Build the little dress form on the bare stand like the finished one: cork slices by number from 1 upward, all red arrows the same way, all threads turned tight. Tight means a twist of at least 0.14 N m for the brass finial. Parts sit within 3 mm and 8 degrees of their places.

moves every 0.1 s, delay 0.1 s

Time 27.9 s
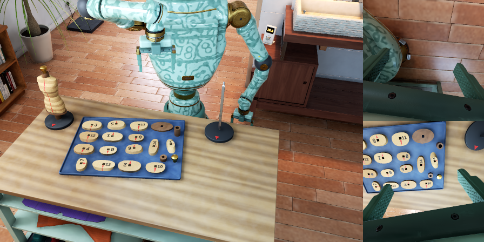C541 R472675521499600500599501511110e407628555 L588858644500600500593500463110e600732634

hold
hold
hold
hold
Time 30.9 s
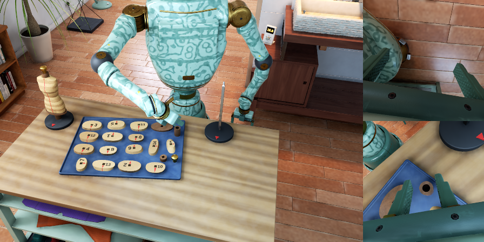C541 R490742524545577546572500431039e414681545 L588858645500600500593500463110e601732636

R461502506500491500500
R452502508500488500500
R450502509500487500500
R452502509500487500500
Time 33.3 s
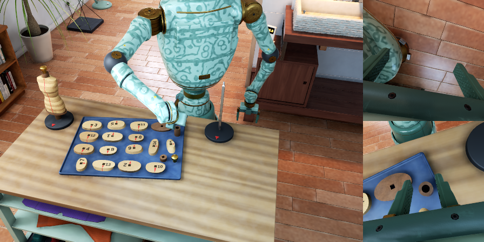C541 R490744524519576562596500471039e429676536 L599858661500600500598500479110e613732654

R499507500
R500515500
R500518501
R499517500
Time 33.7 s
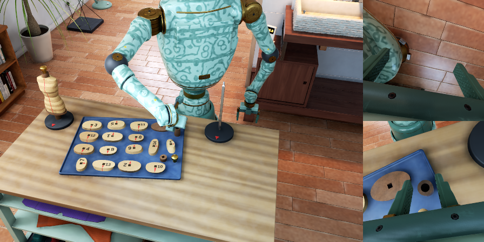C541 R490748524519576562596500471039e430678536 L599858661500600500598500479110e613732654

R499516500
R500513500
R500508500
R500502500
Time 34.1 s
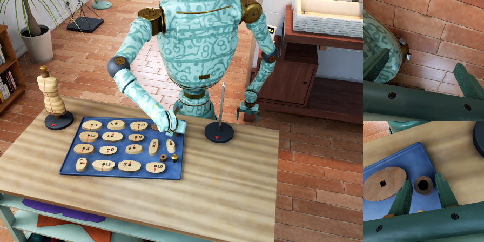C541 R489755524519576562596500471039e432682536 L599858661500600500598500479110e613732654

hold
R500499500500500500482
R500500500
hold
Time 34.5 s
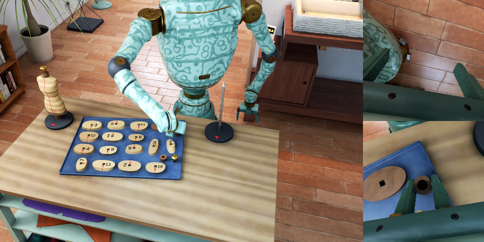C541 R489755524519576562596500471026e432682536 L599858661500600500598500479110e613732654

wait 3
R500488500
R502475500499500500500
R508461499
R516451499
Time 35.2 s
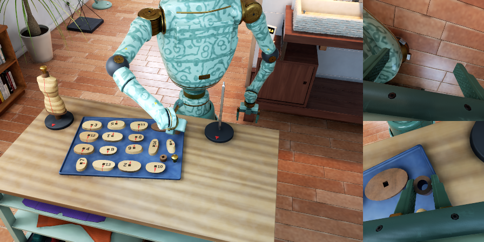C541 R490749524519577561596500471026e430679536 L599858661500600500598500479110e613732654

R521445498
R523443497
R524442497
R524442497
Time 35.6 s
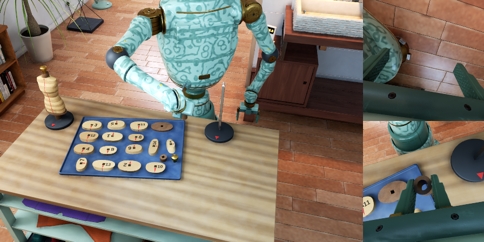C541 R498726523519577561596500471026e433669534 L599858661500600500598500479110e613732654

R525442497
R525443497
R528445496
R532450495
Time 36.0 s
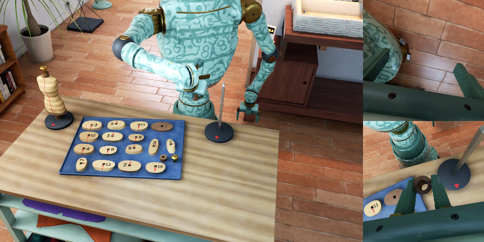C541 R509700521519577561596500471026e442656532 L599858661500600500598500479110e613732654

R540466494
R546483493
R539496494500500500500
R526503496
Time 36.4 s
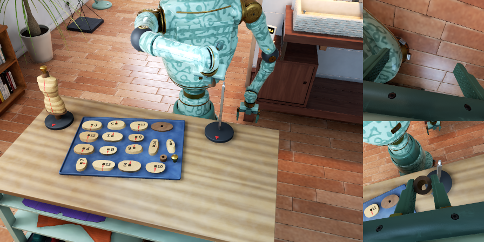C541 R526685518519577562596500471026e462648532 L599858661500600500598500479110e613732654

R511504498
hold
hold
R500500500
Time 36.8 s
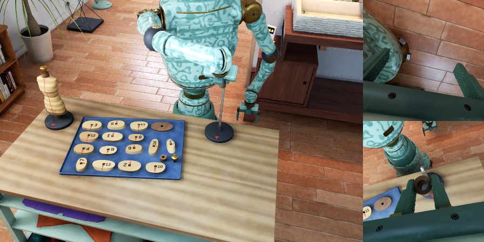C541 R533685517519577561596500471026e470649533 L599858661500600500598500479110e613732654

hold
R500500501
R502500506
R504500512
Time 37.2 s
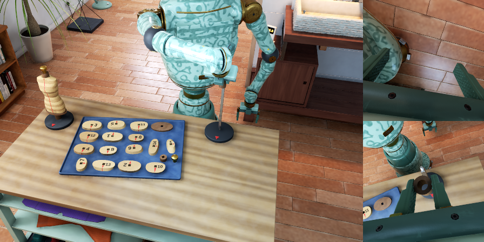C541 R534685518519577561596500471026e470649533 L599858661500600500598500479110e613732654

R505500518
R505499521
R504499518
R503499512
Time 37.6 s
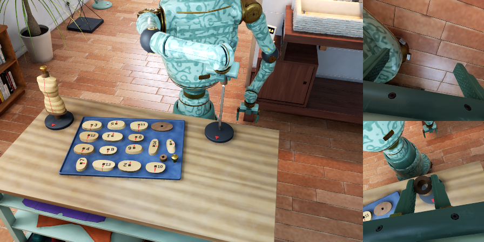C541 R536686525519577561596500471026e466650532 L599858661500600500598500479110e613732654

R501499506
hold
hold
R500502502
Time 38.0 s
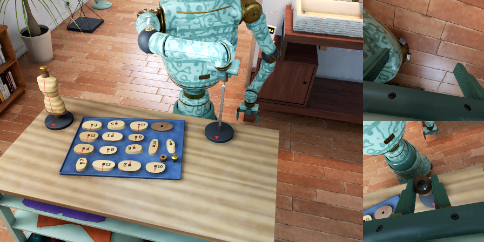C541 R537685527519577561596500471026e465650532 L599858661500600500598500479110e613732654

R499505503
R499508502
R500511501
R500513500
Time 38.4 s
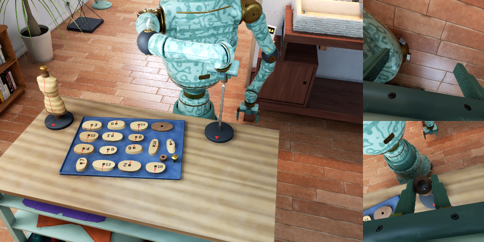C541 R536688528519577561596500471026e464652531 L599858661500600500598500479110e613732654

R500514500
R499520500
R499527500
R500536500
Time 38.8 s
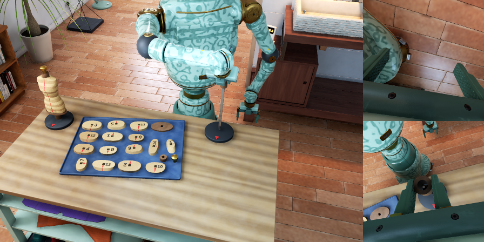C541 R536696528519577561596500471026e463658530 L599858661500600500598500479110e613732654

R500544499
R500548500500500500500
R500549500
R500549500
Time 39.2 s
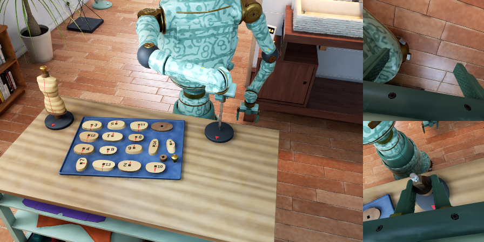C541 R536716528519576562596500471026e464669530 L599858661500600500598500479110e613732654

R500549500
R500548500
R500546500
R500539499
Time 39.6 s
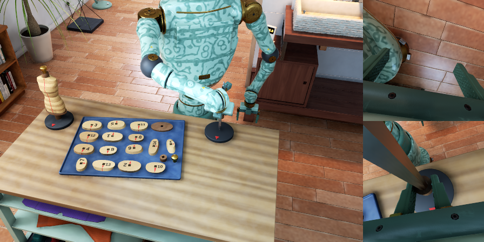C541 R536738528518576562596500471026e467681532 L599858661500600500598500479110e613732654

R500530500
R500520500
R500512500
R500506500
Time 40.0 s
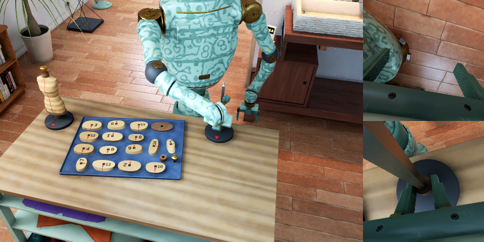C541 R536750528518576562596500471026e469686533 L599858661500600500598500479110e613732654

hold
hold
R500499500500500500514
hold
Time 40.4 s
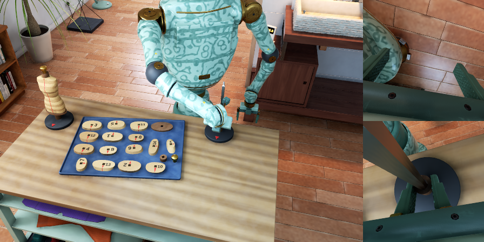C541 R536751528518576562596500471025e470686533 L599858661500600500598500479110e613732654

hold
hold
R499498499
R497492493
R494484485500501500500
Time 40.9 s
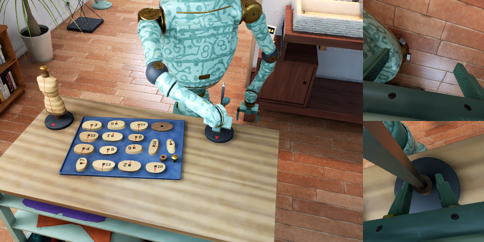C541 R536751528518576562596500471040e470686533 L599858661500600500598500479110e613732654

R485477479500505500500
R474475479500511500507
R462486491500519500500
R455499506500527500504
